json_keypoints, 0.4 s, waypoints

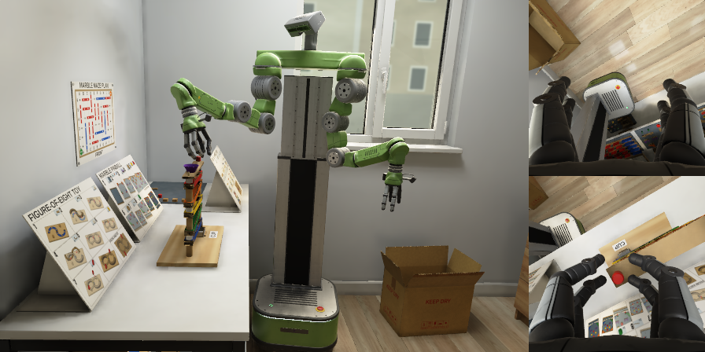R 502 -403 1094, 11 32 -94, 94 -34 0, 33, tips 18 -24 147, 18 25 147, -18 25 147, -18 -25 147. L 246 397 867, 0 0 -100, 91 -41 0, 126, tips 18 74 147, 18 -74 147, -18 -74 147, -18 74 147. Base. Camera 1960 -26 1350, -97 -9 -22, -10 99 4
{"right": {"points": [488.3, -441.4, 1206.6, 477.2, -394.3, 1093.7, 527.0, -412.1, 1093.8], "thumb": [18.1, -24.3, 146.9], "index": [18.4, 24.6, 146.6], "middle": [-18.4, 24.6, 146.9], "ring": [-18.4, -24.7, 146.7]}, "left": {"points": [246.0, 396.9, 987.0, 312.7, 367.4, 866.9, 179.1, 426.7, 867.1], "thumb": [18.4, 74.0, 146.6], "index": [18.4, -74.1, 146.5], "middle": [-18.4, -74.1, 146.5], "ring": [-18.4, 74.1, 146.5]}, "base": [0.0, 0.0, 0.000]}

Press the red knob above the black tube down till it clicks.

{"right": {"points": [489.9, -440.7, 1218.4, 486.6, -396.4, 1105.4, 520.7, -408.6, 1105.5], "thumb": [18.1, -13.9, 146.9], "index": [18.4, 16.4, 146.6], "middle": [-18.4, 14.8, 147.0], "ring": [-18.4, -16.6, 146.8]}, "left": {"points": [246.1, 396.7, 987.0, 312.8, 367.3, 866.9, 179.3, 426.5, 867.1]}, "base": [0.0, -0.1, 0.000]}
